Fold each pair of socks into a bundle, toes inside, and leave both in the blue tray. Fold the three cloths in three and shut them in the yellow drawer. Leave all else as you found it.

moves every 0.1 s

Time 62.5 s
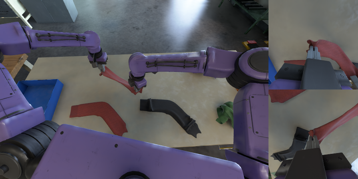C560 R504630325500600500450500587003e578549294 L448629361499600500600501492003e400538303 E512560

hold
hold
R500500500 B495500504
B483500516
B467499531
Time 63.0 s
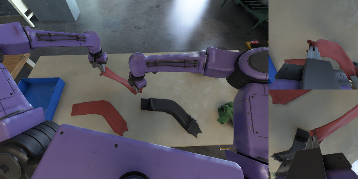C561 R503630324500600499450501587003e578549292 L448630361499600499600501492003e400538304 E512560

L497497495 B453498544
R496497493 B444497551
R497497495 L497497495 B443497551
B448498546
L502501502500500500500 B460499535
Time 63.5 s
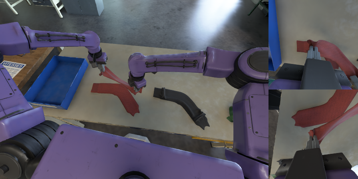C560 R504629325500600500450500587003e580549297 L448629362500600500600500492003e402538308 E512560

B476499521
R503502504 L502502504
L503502504
hold
hold
